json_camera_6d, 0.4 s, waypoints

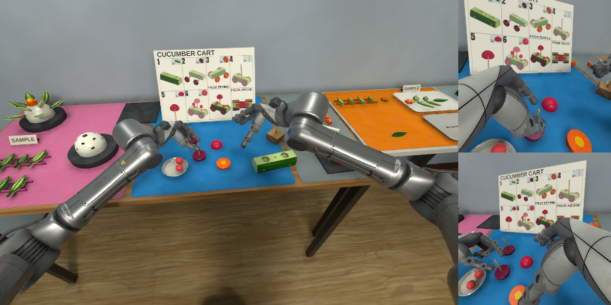R 35 -73 668, -69 56 46, -12 -71 69, 104, tips 9 -10 133, 25 112 135, 6 112 135, -11 113 131. L -115 -34 727, 69 46 56, 10 71 -70, 17, tips 15 -27 134, 17 -74 136, 7 -47 80, -11 -43 71. Base. Camera 555, 0 -71 -71
{"right": {"position": [0.035, -0.073, 0.668], "rotation": [-0.715, -0.424, -0.556, -0.115, -0.713, 0.692], "gripper": 0.104, "thumb": [0.009, -0.010, 0.133], "index": [0.025, 0.112, 0.135], "middle": [0.006, 0.112, 0.135], "ring": [-0.011, 0.113, 0.131]}, "left": {"position": [-0.115, -0.034, 0.727], "rotation": [0.717, -0.535, -0.447, 0.096, 0.711, -0.697], "gripper": 0.017, "thumb": [0.015, -0.027, 0.134], "index": [0.017, -0.074, 0.136], "middle": [0.007, -0.047, 0.080], "ring": [-0.011, -0.043, 0.071]}, "base": [0.000, 0.000, 0.000]}

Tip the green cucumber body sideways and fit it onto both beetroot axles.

{"right": {"position": [0.048, -0.063, 0.669], "rotation": [-0.746, -0.167, -0.645, -0.321, -0.759, 0.567], "gripper": 0.103, "thumb": [0.009, -0.010, 0.133], "index": [0.025, 0.112, 0.135], "middle": [0.006, 0.113, 0.135], "ring": [-0.011, 0.113, 0.131]}, "left": {"position": [-0.127, -0.045, 0.695], "rotation": [0.800, -0.443, -0.405, 0.051, 0.723, -0.689], "gripper": 0.039, "thumb": [0.012, -0.012, 0.134], "index": [0.016, -0.089, 0.136], "middle": [0.007, -0.047, 0.080], "ring": [-0.011, -0.043, 0.071]}, "base": [0.000, 0.000, 0.000]}
